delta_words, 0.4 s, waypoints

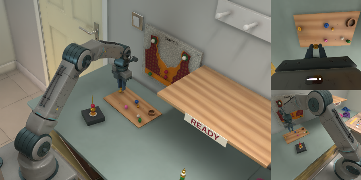R -25 1121 1432, 2 100 1, 69 -1 -73, 19. Base. Camera 2101, 3 62 78, 100 -4 0

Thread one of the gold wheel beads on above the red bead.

R left 70 up 50 near 60 tipaway 0 close 19 B500500500
